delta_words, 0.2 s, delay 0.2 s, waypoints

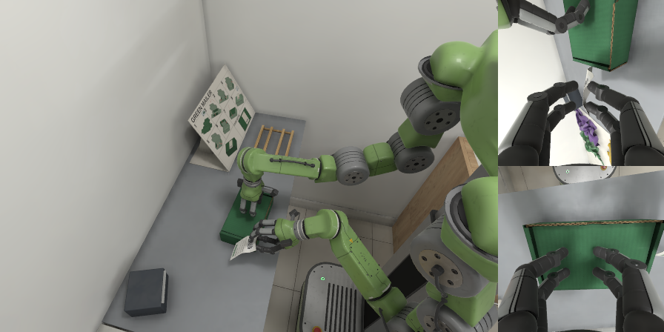R 4 928 589, 0 100 0, -34 -1 -94, 37, tips 18 -26 147, 18 26 147, -18 26 147, -18 -26 147. L 16 873 429, -81 57 11, 51 79 -34, 13, tips 18 16 146, 18 -12 147, -18 -15 147, -18 15 146. Base. Camera 1016, -1 77 64, 100 1 0

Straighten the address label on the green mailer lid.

R left 1 down 2 open 1t500500500i500500500m500500500r500500500 L left 1 down 2 tipaway 0 close 1t500500500i500500500m500500500r500500499 B500500500
